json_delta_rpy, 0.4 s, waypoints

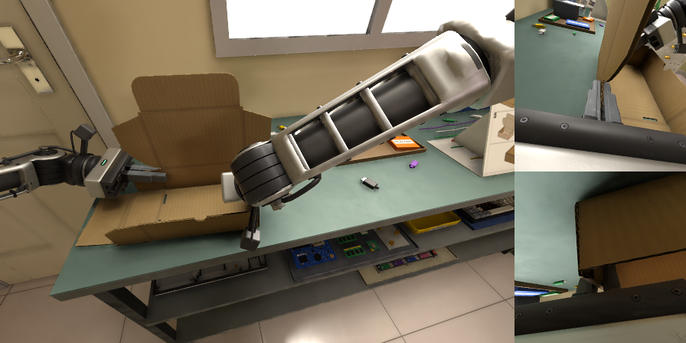R 421 49 814, 60 14 -79, -23 97 0, 9. L 434 256 829, 21 -95 -21, -98 -22 0, 3. Base. Head 6 41. Camera 124 8 1134, 75 8 -66, 10 -99 0

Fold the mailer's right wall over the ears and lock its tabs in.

{"right": {"position": {"x": 0.0, "y": 0.0, "z": -8.0}, "rotation": {"roll": 0.2, "pitch": 0.0, "yaw": -0.9}, "grip": 0.07}, "left": {"position": {"x": -1.8, "y": -1.9, "z": -0.5}, "rotation": {"roll": -1.1, "pitch": -0.3, "yaw": -0.5}, "grip": 0.00}, "head": {"pan": -0.2, "tilt": -0.1}}
